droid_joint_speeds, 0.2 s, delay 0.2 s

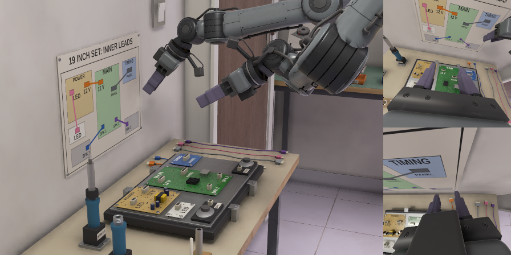R joints 40 -10 14 44 12 -45 -26, 753 -203 246, 60 4 -80, 7 -100 0, 36. L joints 33 22 -87 96 50 -58 -142, 521 22 287, 84 -7 -53, -8 -100 0, 54. Torso joints 641. Base. Camera 169 1344 645, 27 -91 -30, -96 -28 0

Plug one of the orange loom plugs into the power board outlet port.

[0.01, 0.01, -0.01, -0.04, -0.02, 0.02, 0.03, 0.62, -0.01, -0.01, 0.00, -0.01, 0.01, 0.01, -0.01, 0.43, -0.098, 0.000, 0.000, 0.00]
